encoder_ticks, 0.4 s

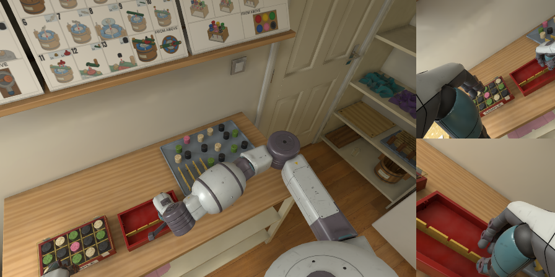R joints 130 14 -96 115 52 -91 101, 653 167 61, 8 0 -100, 100 1 8, 18, tips 21 39 153, 33 77 155, 9 78 154. L joints 98 115 -27 132 108 -76 30, 426 450 331, 0 -1 -100, -100 -1 0, 119, tips 21 14 152, 30 -130 154, 6 -130 154. Torso joints 320. Base. Camera 199 222 1024, 58 -32 -75, -47 -88 1
3530,2209,956,3356,2643,1008,3201,18,21,39,153,33,77,155,9,78,154,3162,3354,1741,3554,3278,1178,2386,119,21,14,152,30,-130,154,6,-130,154,320,0,0,2048

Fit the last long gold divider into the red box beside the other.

3550,2312,974,3401,2674,1029,3145,20,21,38,153,33,78,155,9,79,154,3162,3355,1735,3556,3275,1181,2387,119,21,14,152,30,-130,154,6,-130,154,324,0,0,2048
